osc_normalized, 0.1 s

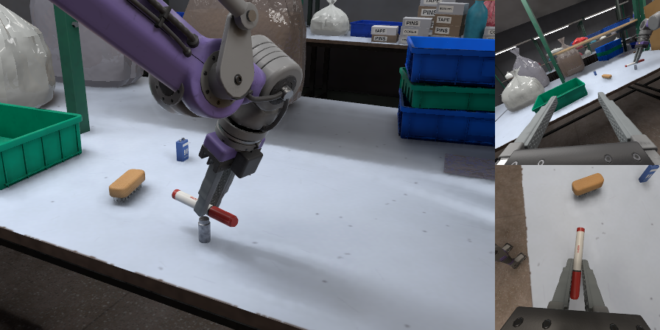R 313 -641 64, 39 22 -89, 49 -87 0, 16. L 395 24 218, 56 -83 -9, -81 -51 -29, 80. Camera -337 -491 389, 89 -29 -36, -31 -95 1

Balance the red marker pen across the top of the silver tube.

[0.004, -0.003, -0.012, 0.000, 0.000, 0.000, 0.75, 0.000, 0.000, 0.000, 0.000, 0.000, 0.000, -1.00]
